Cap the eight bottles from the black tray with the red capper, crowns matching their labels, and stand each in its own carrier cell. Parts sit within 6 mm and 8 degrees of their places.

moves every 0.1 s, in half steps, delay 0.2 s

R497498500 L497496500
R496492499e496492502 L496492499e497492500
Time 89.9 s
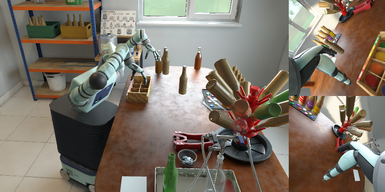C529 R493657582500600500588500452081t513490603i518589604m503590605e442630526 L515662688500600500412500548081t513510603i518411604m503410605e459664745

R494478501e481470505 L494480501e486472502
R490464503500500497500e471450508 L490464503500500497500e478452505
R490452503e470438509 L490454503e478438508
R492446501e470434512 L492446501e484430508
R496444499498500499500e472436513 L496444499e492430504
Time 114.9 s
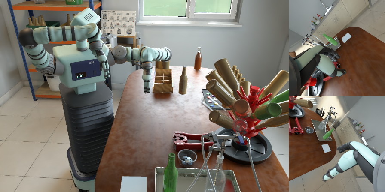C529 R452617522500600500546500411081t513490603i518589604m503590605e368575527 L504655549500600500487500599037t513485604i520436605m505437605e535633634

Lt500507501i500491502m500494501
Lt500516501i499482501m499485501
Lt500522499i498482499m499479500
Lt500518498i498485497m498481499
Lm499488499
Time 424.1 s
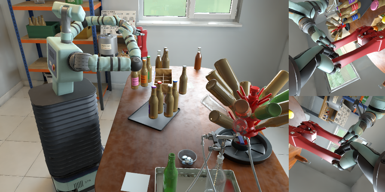C529 R499615692587537532468492594010t511533602i521556606m506557607e486634595 L489615717589537528466509594010t510465601i520443606m505442606e375606750

R499496494
hold
hold
hold
hold
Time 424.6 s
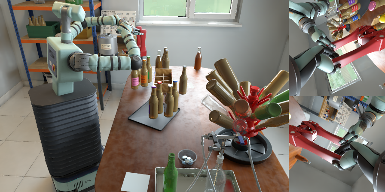C529 R497615693588537531470492595010t511533602i521556606m506557607e486634598 L489615719589536527468509594010t510465601i520443605m506442606e374607751

hold
R487498490500502500500 L487498490500502500500
R475500483501504498500 L477500484501504498500
R462504477500508497500 L466504478501506498500
R454508474498508496500 L460510476500508497500
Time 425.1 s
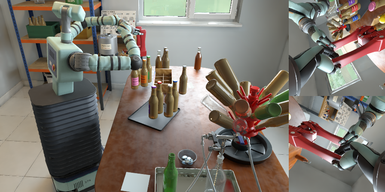C529 R496615693588537530470492595010t511533602i521556606m506557607e486634598 L488615718589536526469509595010t510465601i520443605m506442606e373607751

R464514482500506497500 L469516481
R480516490 L484516488501502498500
R495510493 L493510492
hold
R498496496
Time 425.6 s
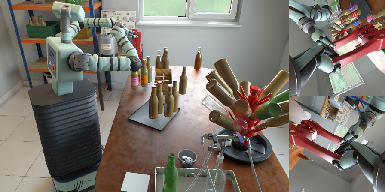C529 R488619688590535526475492596010t511533602i521556606m506557607e485637598 L480619714591534522473509596010t510465601i520443605m506442606e367609753

hold
hold
hold
hold
hold
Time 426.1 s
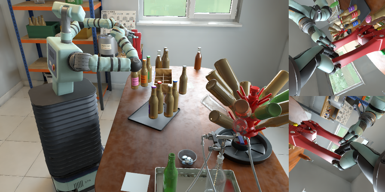C529 R488619688590536526475493596010t511533602i521556606m506557607e485637598 L480619714591534522473509596010t510465601i520443605m506442606e367609753

hold
hold
Rt503525485i497485494m499488495
R499494494 L498496493
R504492485498492499500 L498492483502492501500
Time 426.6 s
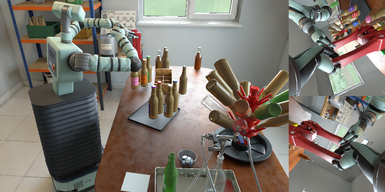C529 R488619688590536526475493596010t511533602i521556606m506557607e485637598 L480619714591534522473509596010t510465601i520443605m506442606e367609753

R511488473500484497500 L498488468502486501500
R521482458501476498500 L496482446503478500500
R525478449500472500500 L497480436501470498500e547518492
R523478455500476500500 L499476446500472497500
R516482467501482498500 L498480460500480497500
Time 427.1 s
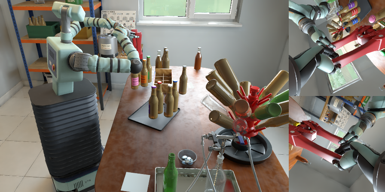C529 R490618684586535536464493593010t511534601i521557606m505558607e487637588 L480618708588535531464508593010t510465601i520443605m506442606e370607752

R507490485501490498500 L495490481500488500500
L495494496500496500500
hold
hold
hold
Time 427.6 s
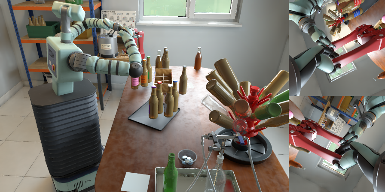C529 R494615677580534549451492587010t510534601i521557606m505558607e487636576 L480615700583534545450509586010t510465601i520443605m506442606e379608749

Lt503477486i499514496
R498496496
hold
hold
R488498493 L488498493
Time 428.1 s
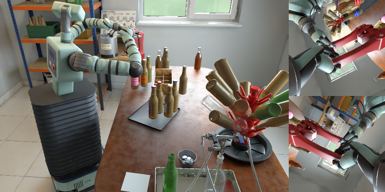C529 R494615677580534549451493587010t510534601i521557606m505558607e487636576 L480615700583534545450509586010t510465601i521443606m506442606e379608749

R478500485500500500500 L477502487501498498500
R472506478501500498500 L466506481
R466512476503498500500 L462510477
R474514482 L471514482
R487514490 L485514490
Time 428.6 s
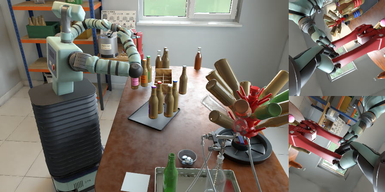C529 R490616675580534549450492587010t511534601i521557606m505558607e487637574 L476616698583533545449509586010t510465600i521442606m506442606e377609750

R495508496 L495508496
L497502498
hold
hold
hold
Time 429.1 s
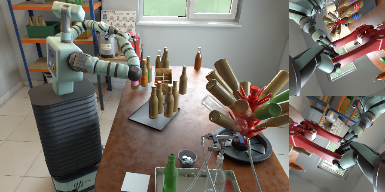C529 R487620672580534550450491586010t510534601i521557606m505558607e486640571 L473620696583533546449509586010t510464600i521442606m506441606e377611751

hold
hold
hold
hold
R497504498501502498500 L497502500503500500500
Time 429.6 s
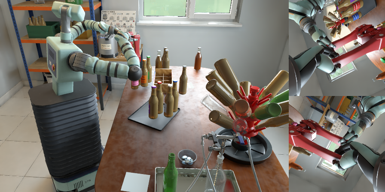C529 R487620672580534550450491586010t510534601i521557606m505558607e486640571 L472620696583533546449509586010t510464600i521442606m506441606e377611751

R497510498501504498500 L497510500503502500500
R496510499 L497512500
R496510499 L497510500
R498506499 L497506498
R498504499 L497504498
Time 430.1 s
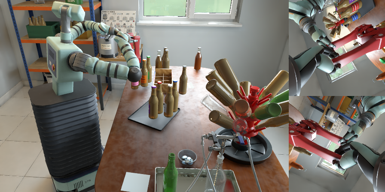C529 R487622672580533549451491587010t511534601i521557606m505558607e486642571 L473622696583532545450509586010t510464600i521442606m506441606e377613751

R497502498 L497502498
R497500498 L496502499t504477486
R498500499
R498500499 L498500499
R497500498 L498500499
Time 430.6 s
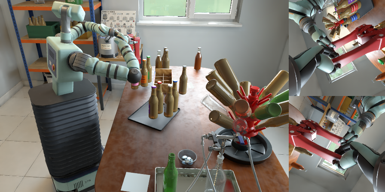C529 R487624672580533549451491587010t510534601i521557606m505558607e485643571 L473624696583532545450509586010t510464600i521442606m506442606e377614751

R497500498 L497500498
hold
hold
hold
R497500498 L496500499
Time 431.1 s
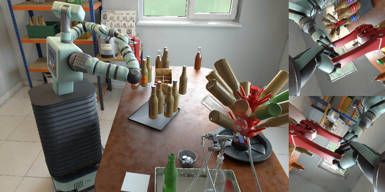C529 R487625672581533549451491587010t511534601i521557606m505558607e485644570 L473625696583532545450509586010t510464600i522442606m506441606e377615751

R499504494502502501500 L495504503498500499500
R510506477515500510500e487540472 L484508520486500489500
R523510457532500518500 L471512541470500479500
R534518440543502526500 L461520556455500473500
R542528431551502532500 L455528567448500466500
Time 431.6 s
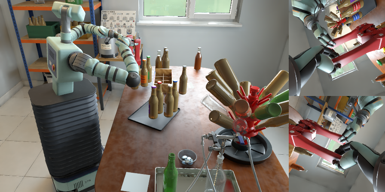C529 R489627669578533552451481585010t510534601i521557606m505558607e484648567 L471627699585531542451519585010t510464600i522442606m506441606e374619753

R544542428557500535500 L454542568444500464500
R543554429561502535500 L454554568443500463500
R539564434558504536500 L459564565442498464500
R536570442557502535500i497484496m500485495 L464572558443496465500
R530572452552500534500 L472576549448498466500
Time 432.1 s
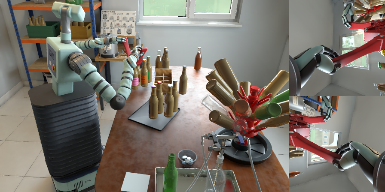C529 R499638651569526568466428561010t510534601i521557606m505558607e463674546 L460637716594521526466571562010t510464600i522442606m506441607e348657751

R523572462548500533500 L477576538451500469500
R518572471543500529500 L483576528453500473500
R516572480539498528500t506515493i497478492m498478490e469520504 L488574521456500475500t506487494i496521494m498522491
R513568487535498527500e478516508 L493568515460500479500
R508562493531498525500e480518515 L497562510465502483500
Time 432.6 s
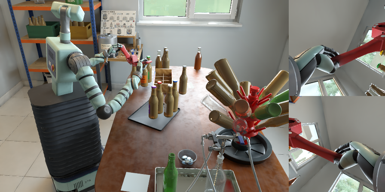C529 R505656641562509578490402519010t510539599i521561607m507563608e443687542 L453656726598504519492598521010t510458598i523437606m507436608e342698711

R507560498527496521500e484520518 L501560508468502485500
R504552501522496517500 L503552505473502486500
R502542504519496515500 L502540501479504488500t504484492
R499528504513496510500t504519491 L501526498485504493500
R498502503493498499500 L500502500502500504500
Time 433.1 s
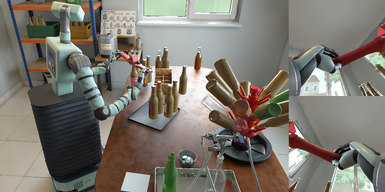C529 R506669639559497581508401491010t512535602i523556606m507558607e439691546 L453669728598492516509599492010t512464601i522442606m507440607e348704689

R501476506473500489500t504516492 L503476502522500517500i495521493
R500444510458500479500t504517491i495480494m497480492 L507442498537500527500m497521492
R490414515448498469500t505522488i496484495m498485494 L509412489551500532500t504480489i497516495m498515494
R477398525438500462500t505524487 L509398472560500537500t505478488i498514495
R470394538434500458500 L518392458564500538500
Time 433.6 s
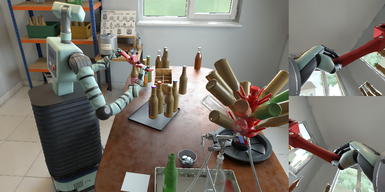C529 R507662640558507581499400510010t511532603i521555606m505556606e441689543 L454663728599502515497600509010t511466602i520444606m505443606e344703697

R465402551434500458500 L531400445566500539500
R460412563432500457500 L538410436567500540500
R456426572432500457500 L542424431567498540500e575248625
R451438576435502456500 L546436429567498540500e596280563
R450452573438502459500 L545452426563498540500e605322519
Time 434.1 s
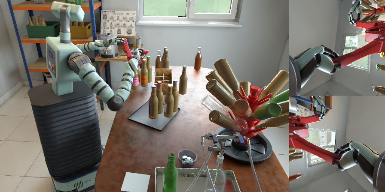C529 R499637653567530568465431564010t510533602i521555606m505556606e460674543 L461637715594525525465569563010t510465601i520443605m505442606e345663748

R453464570443500463500 L540464430558500536500e604358490
R460478560454500468500 L531478441549500528500e590396477
R468488546466500476500 L524488453537500521500
R480494525480500487500 L512492471519502512500
R492496507 L503494490
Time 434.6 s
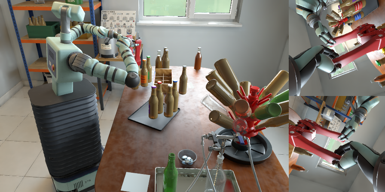C529 R488627670579534551452484586010t510533602i521555606m505556606e483647564 L471627698584533544450515585011t511465601i520443605m505442606e372618753

R497492500 L500490497
R499484502 L498484499500500500500
R497476500 L498476499t503478488i498515496
R497472498 L495470496
R495468496 L495468496
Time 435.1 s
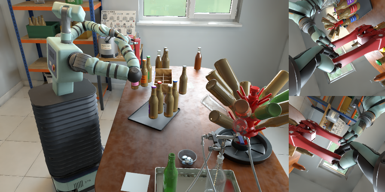C529 R487625672580535549451491587010t511533602i521555606m505556606e486641570 L473625696583534545450508586011t512465601i520443605m506442606e376612751

R497468498t503524487i497485495m499487495 L497466498
R498468499 L497466498
R498470499 L497470500
R497480498 L497480500
R496490499
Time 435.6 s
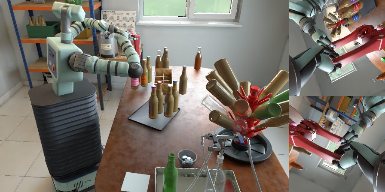C529 R487617672580535549451491587010t511533602i521555606m505556606e487635571 L473617696583534545450508586010t511465601i521443606m506442606e376607750

hold
hold
hold
R502498507 L502496507500502500500m499513495
R506496518498502499500 L509496517t503477487
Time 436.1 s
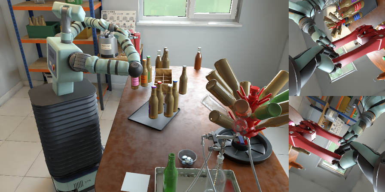C529 R487616672580535549451491587010t511533602i521555606m505557606e487634571 L473616696583534545450508586011t511465601i521443606m506442606e375606750

R514496531497506500500 L518496532500504500500
R519496543499508502500 L525496545500508500500
R525494553498508499500 L531494558500508500500
R528492558498508499500 L535494563500508500500
R526494554498508499500 L534494557500508500500
